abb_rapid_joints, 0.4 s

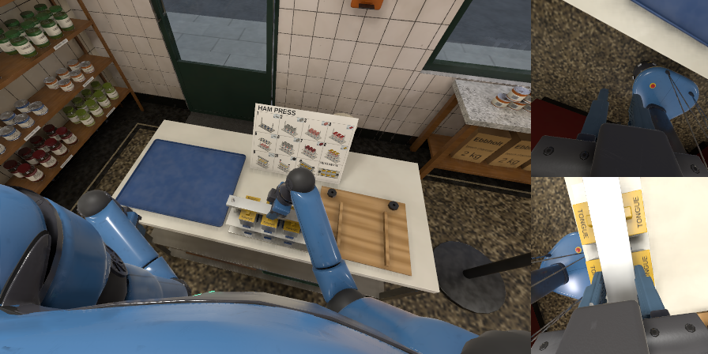R joints -30 9 107 15 -105 -51, 425 51 1032, 2 31 -95, 100 -7 0, 40. L joints 56 0 110 0 -110 -43, 273 505 983, 0 0 -100, 23 -97 0, 30. Torso joints 831. Base. Camera 98 14 1744, 54 10 -84, 19 -98 0
T_ROB_R: MoveAbsJ [-30.2,8.7,106.6,15.3,-104.6,-50.6], vmax, fine, tool0;
T_ROB_R: g_MoveTo 39.7;
T_ROB_L: MoveAbsJ [56.1,-0.2,110.2,0.0,-109.8,-42.8], vmax, fine, tool0;
T_ROB_L: g_MoveTo 30.0;
Set_torso [831.2];
Set_base [0.0,0.0,0.0];

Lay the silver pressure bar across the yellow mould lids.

T_ROB_R: MoveAbsJ [-29.7,9.0,106.2,15.3,-104.4,-50.6], vmax, fine, tool0;
T_ROB_R: g_MoveTo 28.7;
T_ROB_L: MoveAbsJ [56.0,-0.1,110.1,-0.1,-109.9,-42.6], vmax, fine, tool0;
Set_base [-0.1,0.0,0.0];
